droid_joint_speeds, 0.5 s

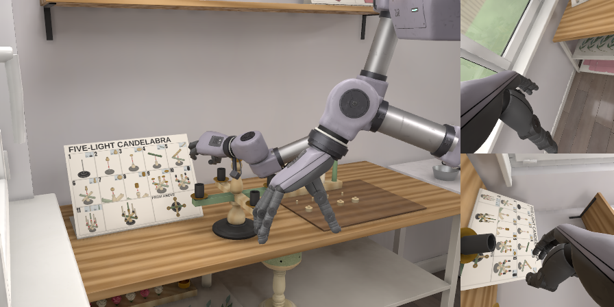R joints 7 -2 58 -104 -39 66, 561 -328 238, 28 -78 -55, 92 4 40, 36, tips 15 22 124, 23 73 126, 5 73 125, -11 40 66, -27 38 60. L joints -22 10 132 0 -82 0, 317 326 304, -15 17 -98, -99 4 16, 96, tips 15 12 123, 26 -105 124, 5 -106 125, -16 -106 122, -40 -102 103. Torso joints 790. Base. Camera 384 1024 618, 7 -96 -26, -100 -7 0

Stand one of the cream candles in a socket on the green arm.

[-0.11, 0.28, 0.37, 1.11, -0.39, 0.42, 0.62, 0.000, 0.000, 0.000, 0.000, 0.000, 0.000, 0.000, 0.000, 0.000, 0.000, 0.000, 0.000, 0.000, 0.000, 0.000, 0.00, 0.00, 0.00, 0.00, 0.00, 0.00, 0.00, 0.000, 0.000, 0.000, 0.000, 0.000, 0.000, 0.000, 0.000, 0.000, 0.000, 0.000, 0.000, 0.000, 0.000, 0.000, 0.000, 0.000, 0.000, 0.000]
